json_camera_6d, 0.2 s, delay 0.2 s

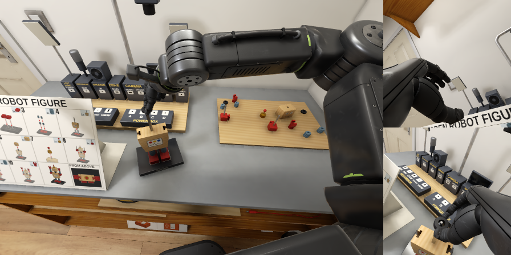R -120 -57 412, -40 70 59, -32 -71 63, 12, tips 13 20 105, 13 53 106, 5 37 56, -8 35 51, -18 34 46. L -440 -67 287, 1 -20 98, 26 95 19, 50, tips 13 -8 104, 17 -71 106, 3 -70 105, -11 -71 102, -23 -72 92. Base. Head -12 48. Camera 1352, 0 -67 -74
{"right": {"position": [-0.120, -0.057, 0.412], "rotation": [-0.857, -0.066, -0.511, -0.320, -0.708, 0.629], "gripper": 0.012, "thumb": [0.013, 0.020, 0.105], "index": [0.013, 0.053, 0.106], "middle": [0.005, 0.037, 0.056], "ring": [-0.008, 0.035, 0.051], "little": [-0.018, 0.034, 0.046]}, "left": {"position": [-0.440, -0.067, 0.287], "rotation": [0.966, -0.251, -0.065, 0.259, 0.947, 0.191], "gripper": 0.050, "thumb": [0.013, -0.008, 0.104], "index": [0.017, -0.071, 0.106], "middle": [0.003, -0.070, 0.105], "ring": [-0.011, -0.071, 0.102], "little": [-0.023, -0.072, 0.092]}, "base": [0.000, 0.000, 0.000], "head": [-0.217, 0.837]}

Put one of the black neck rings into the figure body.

{"right": {"position": [-0.121, -0.032, 0.439], "rotation": [-0.857, -0.065, -0.510, -0.320, -0.709, 0.629], "gripper": 0.000, "thumb": [0.013, 0.027, 0.104], "index": [0.013, 0.047, 0.104], "middle": [0.005, 0.037, 0.056], "ring": [-0.008, 0.035, 0.050], "little": [-0.017, 0.034, 0.046]}, "left": {"position": [-0.441, -0.067, 0.287], "rotation": [0.966, -0.251, -0.065, 0.258, 0.947, 0.191], "gripper": 0.050, "thumb": [0.012, -0.008, 0.104], "index": [0.018, -0.071, 0.106], "middle": [0.003, -0.070, 0.105], "ring": [-0.011, -0.071, 0.102], "little": [-0.023, -0.072, 0.092]}, "base": [0.000, 0.000, 0.000], "head": [-0.217, 0.837]}
